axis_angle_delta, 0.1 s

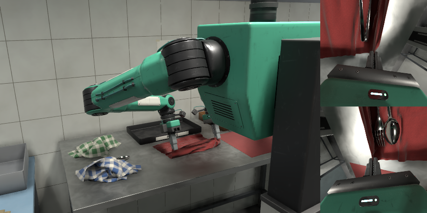R 457 -204 54, -39 0 -92, 92 1 -39, 2. L 458 46 54, -37 0 -93, -93 0 37, 3. Base. Camera -508 642 567, 85 -46 -27, -48 -87 -3

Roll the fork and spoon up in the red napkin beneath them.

right position: -1.8 0.0 -0.8; rotation: 0.00 -1.00 0.00 7.8; gripper: 0.4
left position: -1.8 0.1 -0.7; rotation: -0.01 -1.00 0.01 7.4; gripper: 0.4
